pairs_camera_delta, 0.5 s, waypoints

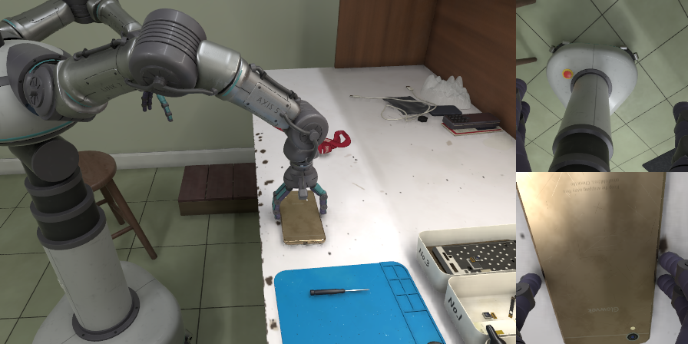R 74 69 686, 3 83 56, -100 4 -2, 71, tips 0 -43 96, 8 39 97, -8 39 97. L -252 -150 965, 3 83 56, 73 36 -58, 83, tips 0 50 96, 8 -49 97, -8 -49 97. Camera 1208, -3 -83 -56

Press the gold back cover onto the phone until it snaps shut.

R: position x=+2 y=-3 z=-2 grip=-2 thumb thumb_x=+0 thumb_y=+5 thumb_z=+0 index index_x=+0 index_y=+0 index_z=+0 | L: position x=+0 y=+0 z=+0
